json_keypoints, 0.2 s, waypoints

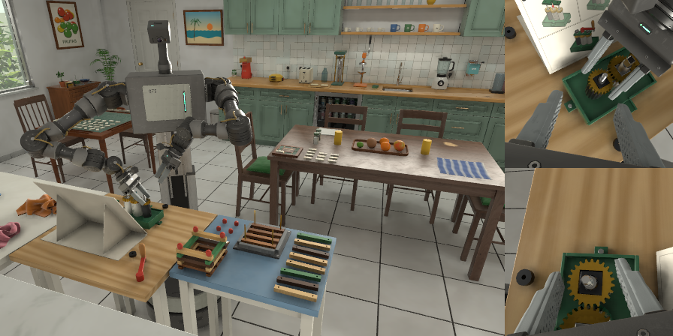R 316 -144 122, 19 59 -79, 95 -31 0, 54. L 320 -68 223, 17 -59 -79, -96 -27 0, 54. Base. Camera 1773 51 880, -90 19 -40, 21 98 -1
{"right": {"points": [293.4, -214.6, 216.4, 280.2, -132.7, 122.1, 351.1, -155.5, 121.8]}, "left": {"points": [299.8, 2.9, 317.5, 283.9, -78.1, 222.7, 355.7, -58.3, 223.0]}, "base": [0.0, 0.0, 0.000]}

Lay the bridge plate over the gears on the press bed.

{"right": {"points": [293.9, -222.7, 259.3, 282.1, -140.5, 165.0, 352.6, -164.5, 164.7]}, "left": {"points": [299.6, 2.7, 317.6, 283.8, -78.2, 222.8, 355.5, -58.5, 223.1]}}
